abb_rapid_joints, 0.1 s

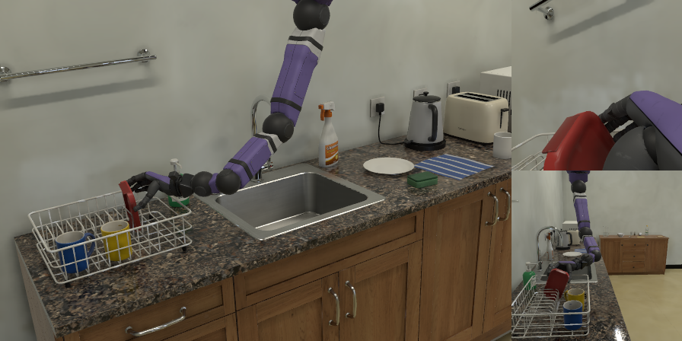R joints -16 23 50 62 1 68, 629 -91 163, 86 -22 -46, -2 -92 40, 92, tips 15 -8 122, 22 100 120, 5 98 123, -13 92 119, -28 92 103. Torso joints 511. Base. Camera 1083 1483 786, -47 -82 -34, -86 51 -6
MoveAbsJ [-15.6,23.4,49.8,61.9,0.7,68.3], vmax, fine, tool0;
g_MoveTo 92.2;
Set_thumb [14.8,-8.4,122.1];
Set_index [21.8,99.9,120.2];
Set_middle [5.0,97.7,123.1];
Set_ring [-12.7,91.6,119.2];
Set_little [-27.7,92.0,103.1];
Set_torso [511.4];
Set_base [0.0,0.0,0.0];

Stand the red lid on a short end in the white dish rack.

MoveAbsJ [-15.6,23.7,48.2,61.9,1.0,69.4], vmax, fine, tool0;
g_MoveTo 77.5;
Set_thumb [16.4,38.5,119.1];
Set_index [20.1,73.9,123.2];
Set_middle [4.4,78.4,122.7];
Set_ring [-12.8,91.6,119.2];
Set_little [-27.7,92.0,103.3];
